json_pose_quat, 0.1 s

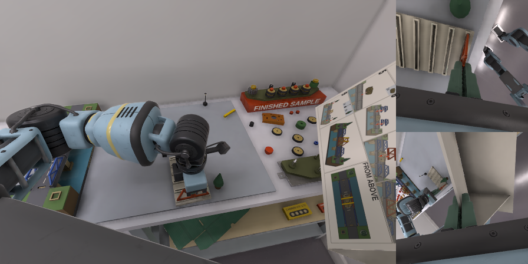R 479 -365 1256, 5 51 -86, -7 -86 -51, 3. L 368 97 928, 0 -1 -100, -89 -46 1, 3. Base. Head 15 46. Camera 138 21 1403, 67 18 -72, 26 -97 0
{"right": {"position": [0.479, -0.365, 1.256], "rotation": [0.265, -0.963, 0.043, -0.017], "gripper": 0.003}, "left": {"position": [0.368, 0.097, 0.928], "rotation": [0.003, 0.856, -0.518, 0.001], "gripper": 0.003}, "base": [0.000, 0.000, 0.000], "head": [0.262, 0.803]}

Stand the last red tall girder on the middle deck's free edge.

{"right": {"rotation": [0.266, -0.963, 0.043, -0.017]}, "left": {"position": [0.368, 0.097, 0.931]}}
